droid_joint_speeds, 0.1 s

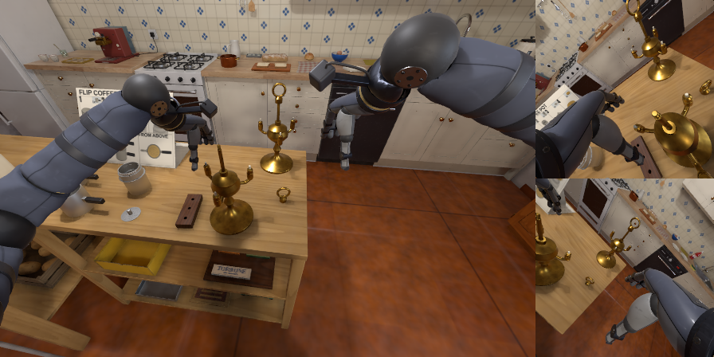R joints 105 53 -75 120 -103 94 -115, 489 -190 313, 0 0 -100, 100 0 0, 96, tips 15 -12 123, 21 106 124, 4 106 125, -13 107 122, -28 104 102. L joints 78 33 -58 95 56 -86 40, 620 122 229, 1 -2 -100, -97 23 -1, 96, tips 15 12 123, 21 -105 124, 4 -106 125, -12 -101 123, -28 -99 105. Torso joints 683. Base. Camera 133 -9 561, 74 -8 -67, -10 -99 0

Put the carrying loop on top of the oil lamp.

[0.05, 0.07, 0.05, -0.06, 0.08, 0.03, -0.12, 0.00, 0.000, 0.000, 0.000, 0.000, 0.000, 0.000, 0.000, 0.000, 0.000, 0.000, 0.000, 0.000, 0.000, 0.000, 0.000, 0.11, -0.12, 0.01, -0.14, 0.03, -0.06, -0.03, 0.06, -0.001, -0.084, 0.009, 0.001, 0.132, 0.011, 0.001, 0.093, 0.001, -0.002, 0.131, 0.005, 0.003, 0.109, 0.053, 0.001, 0.000, 0.000, 0.00]
